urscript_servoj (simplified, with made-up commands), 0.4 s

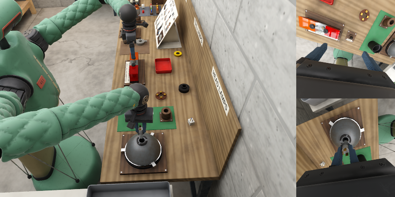R joints -27 126 23 122 114 -67 144, 623 -383 995, 0 0 -100, -98 20 0, 20. L joints 105 40 -85 117 -74 98 -102, 636 85 1090, 0 0 -100, 0 -100 0, 110. Torso joints 562. Base. Camera 611 -969 1782, 6 70 -72, 99 -14 -4
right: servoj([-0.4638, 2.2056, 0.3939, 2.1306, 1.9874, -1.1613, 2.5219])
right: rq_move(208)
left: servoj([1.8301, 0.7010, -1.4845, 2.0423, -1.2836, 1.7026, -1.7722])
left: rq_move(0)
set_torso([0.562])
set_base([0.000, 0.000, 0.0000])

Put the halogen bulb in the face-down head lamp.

right: servoj([-0.4832, 2.2058, 0.3799, 2.1417, 1.9564, -1.1268, 2.5453])
right: rq_move(226)
